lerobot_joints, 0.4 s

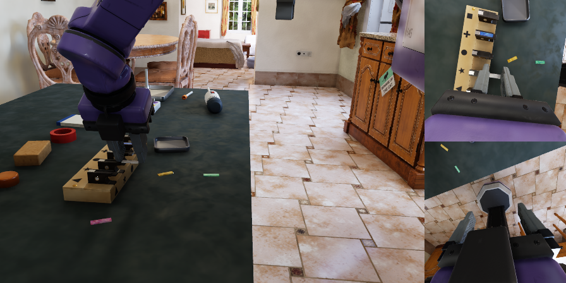R joints 139 33 70 118 101 97 -134, 353 -62 281, 0 0 -100, 0 -100 0, 94. L joints 118 31 30 85 -5 -47 112, 577 167 59, 6 -49 -87, -99 -14 0, 27. Torso joints 678. Camera 318 694 284, 21 -92 -34, -97 -23 2
{"right_j1.pos": 139.5, "right_j2.pos": 32.6, "right_j3.pos": 70.4, "right_j4.pos": 118.5, "right_j5.pos": 101.1, "right_j6.pos": 97.0, "right_j7.pos": -134.4, "right_grip.pos": 100, "left_j1.pos": 117.5, "left_j2.pos": 30.7, "left_j3.pos": 30.3, "left_j4.pos": 84.5, "left_j5.pos": -4.9, "left_j6.pos": -47.3, "left_j7.pos": 112.5, "left_grip.pos": 29, "t1.pos": 677.9}

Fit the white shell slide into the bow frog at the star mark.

{"right_j1.pos": 139.4, "right_j2.pos": 32.6, "right_j3.pos": 70.4, "right_j4.pos": 118.5, "right_j5.pos": 101.1, "right_j6.pos": 97.0, "right_j7.pos": -134.4, "right_grip.pos": 100, "left_j1.pos": 117.0, "left_j2.pos": 30.4, "left_j3.pos": 30.5, "left_j4.pos": 83.8, "left_j5.pos": -4.6, "left_j6.pos": -47.6, "left_j7.pos": 112.4, "left_grip.pos": 26, "t1.pos": 677.9}
